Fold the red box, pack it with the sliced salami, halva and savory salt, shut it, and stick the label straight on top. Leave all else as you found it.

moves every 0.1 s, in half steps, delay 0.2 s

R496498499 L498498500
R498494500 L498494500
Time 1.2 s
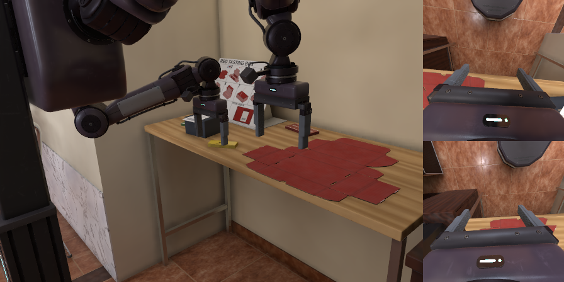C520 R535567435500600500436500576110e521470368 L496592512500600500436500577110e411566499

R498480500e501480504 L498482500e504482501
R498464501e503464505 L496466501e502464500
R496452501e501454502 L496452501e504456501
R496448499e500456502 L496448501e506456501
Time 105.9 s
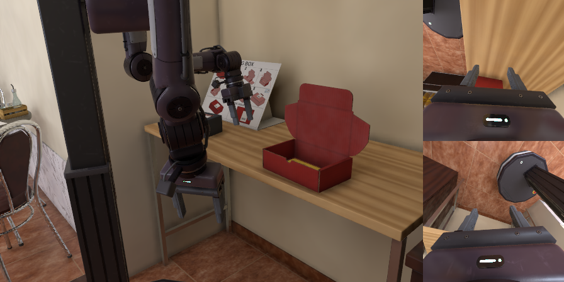C520 R491598411509596525405500531072e489460367 L525593558519597482571500570064e439537553

Le495484577
Le497480578
Le501474577
Le504470573
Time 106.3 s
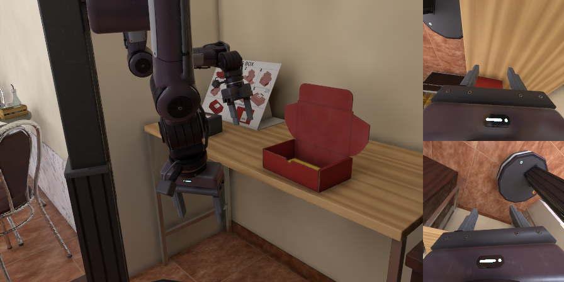C520 R491598412509596525405500531072e489460367 L525593558518597482571500570064e437534570

Le509468570
Le512464567
L498498500e518452585
L497498505500500500503e519454571
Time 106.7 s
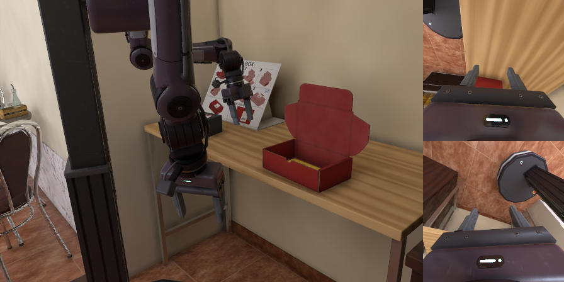C520 R491598411509596525405500531072e489460367 L525593557518597481571500570064e438527584

L482498529500498500500e494460554
L460496566500494500506
L445496585498492500500
L444494591498492500507
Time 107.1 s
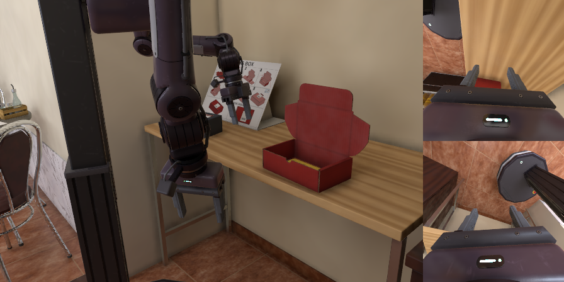C520 R492598411509596525405500531072e489460367 L521592565518597482570500572066e436518598

L446494590500494500500
L448496590500492500503
L449498588500492500500
L446496590500492500500
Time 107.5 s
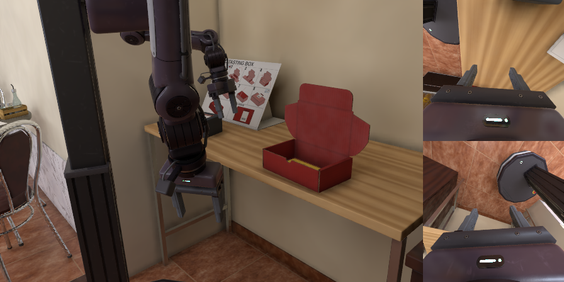C520 R491598412509596525405500531072e489460367 L509592584519597483565500576076e424507606

L446496590500492500500
L447496588500492498503
L447496588500494498500
L446496590500492500500
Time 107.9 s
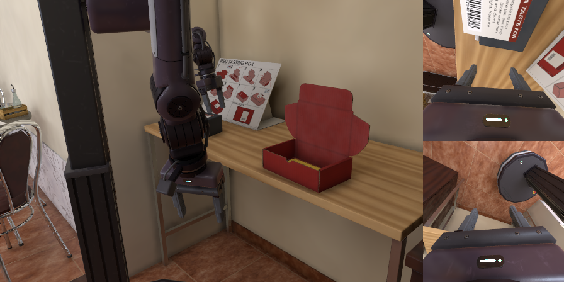C520 R491598412509596525405500531072e489460367 L498591604521596484560500580079e415494611

L447496588500492500500
L447496586502492500500
L445504585502492500500
L444514583500492500500
